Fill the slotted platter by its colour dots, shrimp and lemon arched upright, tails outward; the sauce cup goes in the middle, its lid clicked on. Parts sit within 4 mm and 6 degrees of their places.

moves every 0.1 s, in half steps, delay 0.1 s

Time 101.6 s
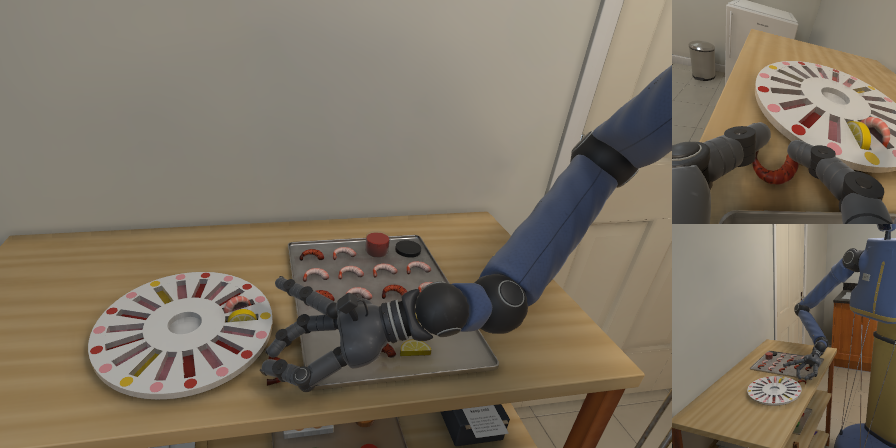C530 R485633381407536499491481598079t500471677i515626655m485519678e638578461

Rm500513500
Rm500512500
hold
hold
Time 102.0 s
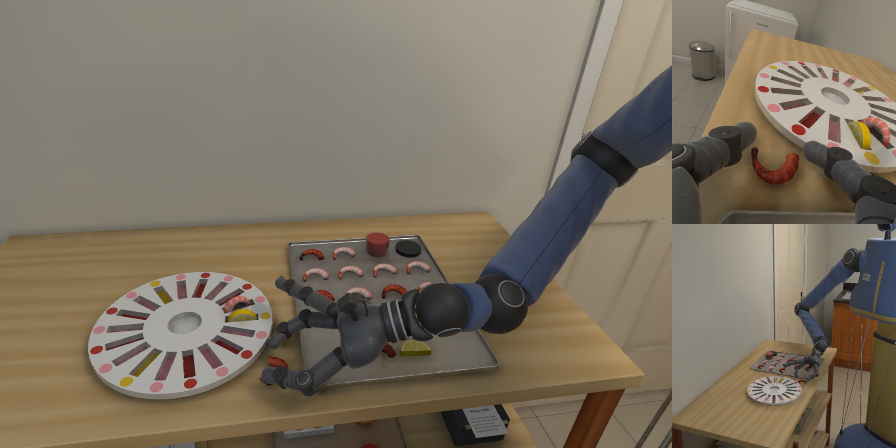C530 R485633381407536499491481598095t500462677i515626655m485534678e638578461

hold
hold
R502500498500496500500t500502499
R504504498500492500500
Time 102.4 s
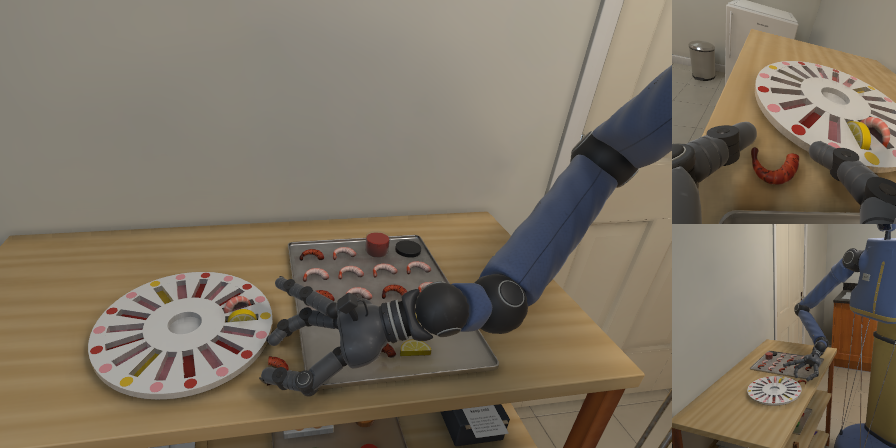C530 R485633381407536498490481598096t500463677i515626655m485536678e638578461

R506506498500488500500t500502499
R506508496500486500500
R506510498500490500500
R504508498
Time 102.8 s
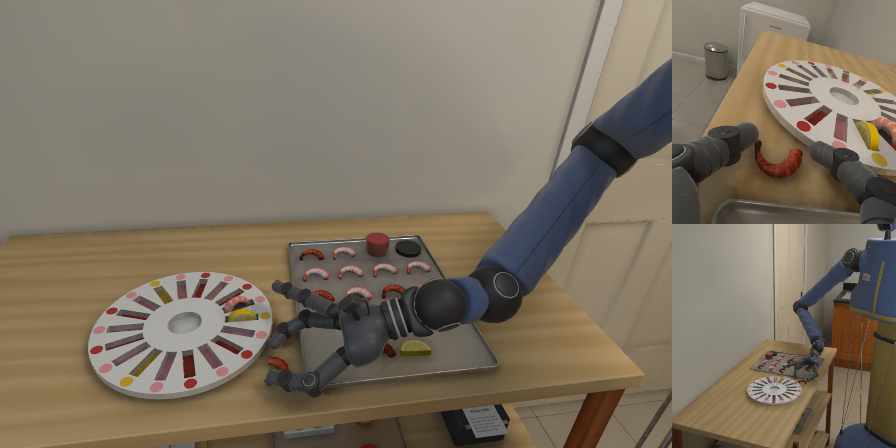C530 R486635380407536491483481597095t500464676i515626655m485536678e639575464

R502508496
R500508496
R500508498
R500506498
